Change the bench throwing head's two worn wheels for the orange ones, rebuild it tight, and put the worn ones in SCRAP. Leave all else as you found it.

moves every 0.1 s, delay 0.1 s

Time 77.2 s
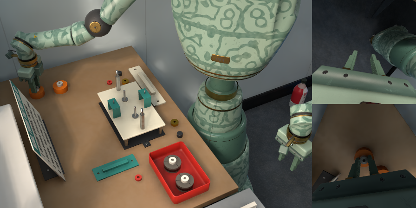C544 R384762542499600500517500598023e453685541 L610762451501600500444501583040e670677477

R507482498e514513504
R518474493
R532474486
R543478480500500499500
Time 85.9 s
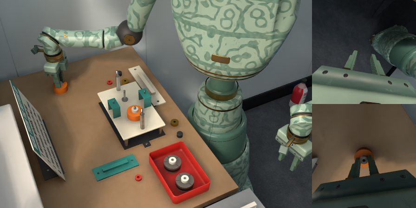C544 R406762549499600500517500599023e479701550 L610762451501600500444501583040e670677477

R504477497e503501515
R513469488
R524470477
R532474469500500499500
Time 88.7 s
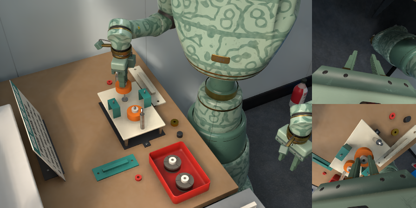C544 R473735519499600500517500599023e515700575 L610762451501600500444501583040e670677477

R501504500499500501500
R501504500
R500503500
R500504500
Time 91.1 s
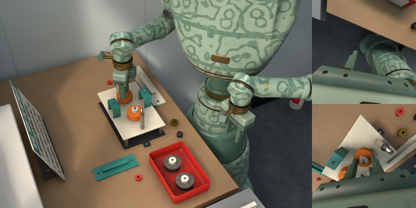C544 R473747519499600499517501599040e520699576 L567755474500600498444501583040e639696480

R500472498
R495470484
R489479465
R484489451e447511465
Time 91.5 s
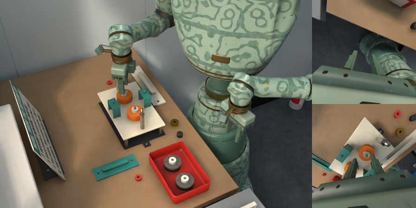C544 R472738515498600499517501599040e512700577 L568755474500600499444501583040e639696480

R483496447e455508458
R484501448 L500500500
R484505448
R485511449
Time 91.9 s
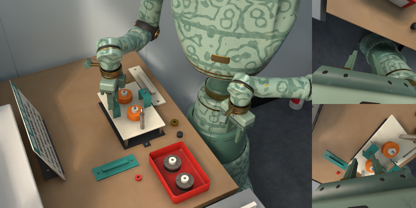C544 R465737493498600500517500599040e494704560 L567755474500600499444501583040e639696480

R486517450
R487520451
R487521451499500500500e504493450
R489518458
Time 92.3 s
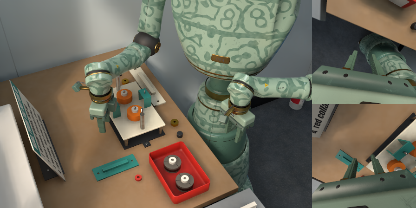C544 R459744472499600500517500598040e494703537 L567755474500600499444501583040e639696480

R491514469
R495508482
R499504492
hold
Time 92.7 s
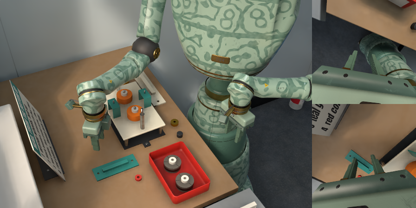C544 R455749461499600500517500598040e493700523 L567755474500600499444501583040e639697480

hold
hold
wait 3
L501500501
hold
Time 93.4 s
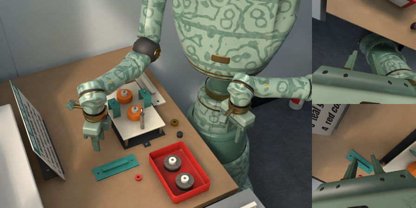C544 R456749461499600499517501598040e494700523 L567755474500600499444501583040e639697480

hold
hold
B500500499
B500501494
B500502486
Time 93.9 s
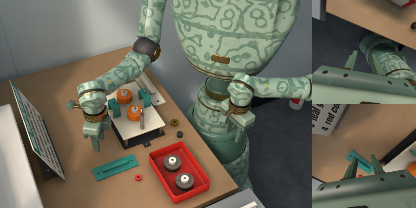C544 R455749461499600499517501598040e494700523 L567755474500600499444501583040e639696480

B500504476
B501505467
B501506459
B501507451
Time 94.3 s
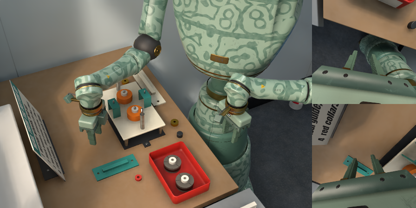C544 R451749469499600499525501597040e495700527 L564755474500600499450501587040e637696475

B501509443
R500499501 B501510437
B501511431
B501511426
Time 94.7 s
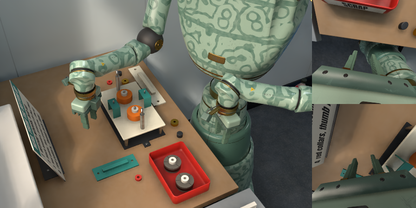C544 R445749488499600500541501591040e497700537 L556755473500600499466501594040e629696463

B502511422
B502512418
B502513416
B502513415
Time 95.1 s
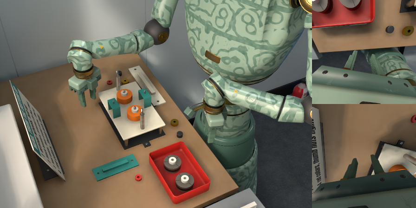C544 R440749514499600500561501579040e502700550 L546755474500600499489501599040e615696448

B502513415
B502512417
B502512419
B502512422
